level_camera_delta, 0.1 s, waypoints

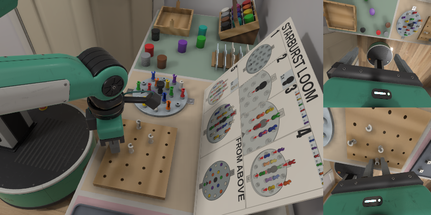R -93 464 313, 0 100 0, 22 0 -97, 22. L -45 183 738, 0 100 0, -22 0 -98, 110. Camera 1302, 3 73 68, 100 -4 0

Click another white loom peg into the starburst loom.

R499506500500499499500 L500500500500500500500
